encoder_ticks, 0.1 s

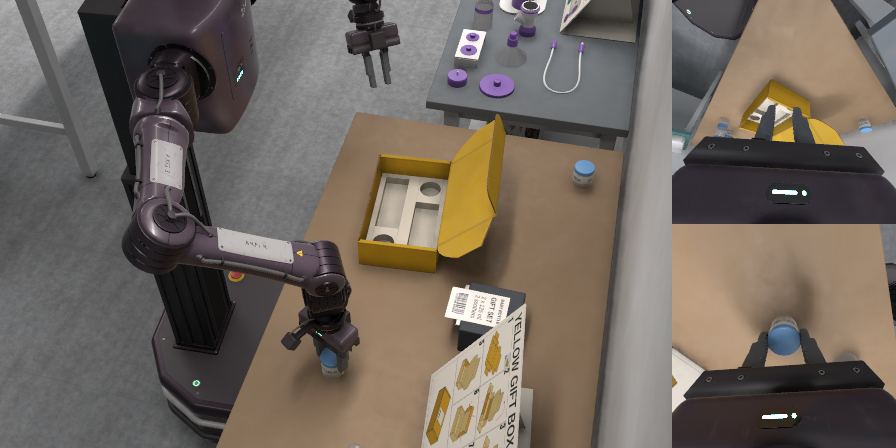R joints 88 76 -120 102 -58 -7 54, 380 -406 44, 1 0 -100, -87 50 -1, 44. L joints 84 96 -96 136 -54 3 69, 357 244 196, 24 -42 -88, 85 52 -2, 24. Torso joints 792. Base. Camera 662 -1289 1456, -18 64 -74, 98 21 -6
3050,2916,677,3214,1389,1964,2662,44,3001,3146,959,3593,1429,2084,2835,24,792,0,0,2048

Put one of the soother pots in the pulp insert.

3078,2941,697,3242,1341,1966,2668,36,3001,3147,959,3594,1430,2084,2835,24,792,0,0,2048
